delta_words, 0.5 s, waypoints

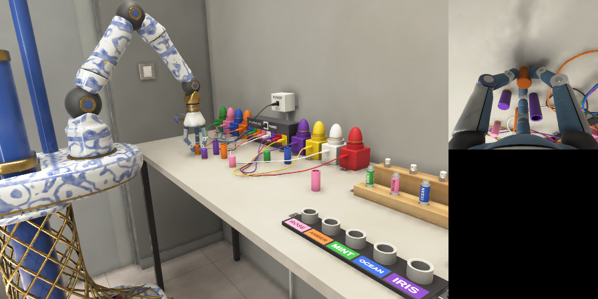R -136 328 1285, 0 100 0, 87 0 49, 20, tips 0 -17 148, 16 9 148, -16 9 148. Base. Camera 360, -2 26 97, 100 7 0

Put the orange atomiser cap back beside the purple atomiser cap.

R down 1 tipaway 0 open 34t500482498i513508499m487508499 B500500500
